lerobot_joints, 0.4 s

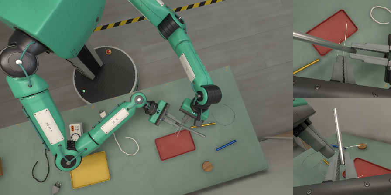R joints 51 39 -79 113 -21 -72 -92, 666 -145 971, 98 -1 -20, -1 -100 0, 11. L joints 62 -2 -47 61 -117 89 -42, 693 -116 981, -3 -47 -88, -100 0 3, 1. Torso joints 680. Camera 566 -243 1824, -9 16 -98, 87 49 0
{"right_j1.pos": 51.1, "right_j2.pos": 38.9, "right_j3.pos": -79.2, "right_j4.pos": 112.5, "right_j5.pos": -21.5, "right_j6.pos": -72.0, "right_j7.pos": -91.7, "right_grip.pos": 10, "left_j1.pos": 62.1, "left_j2.pos": -2.0, "left_j3.pos": -47.1, "left_j4.pos": 61.4, "left_j5.pos": -116.9, "left_j6.pos": 88.9, "left_j7.pos": -42.4, "left_grip.pos": 1, "t1.pos": 680.3}

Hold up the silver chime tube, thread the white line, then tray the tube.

{"right_j1.pos": 51.1, "right_j2.pos": 38.9, "right_j3.pos": -79.2, "right_j4.pos": 112.5, "right_j5.pos": -21.5, "right_j6.pos": -72.0, "right_j7.pos": -91.7, "right_grip.pos": 0, "left_j1.pos": 62.0, "left_j2.pos": -2.0, "left_j3.pos": -47.1, "left_j4.pos": 61.4, "left_j5.pos": -116.9, "left_j6.pos": 88.9, "left_j7.pos": -42.5, "left_grip.pos": 4, "t1.pos": 680.3}
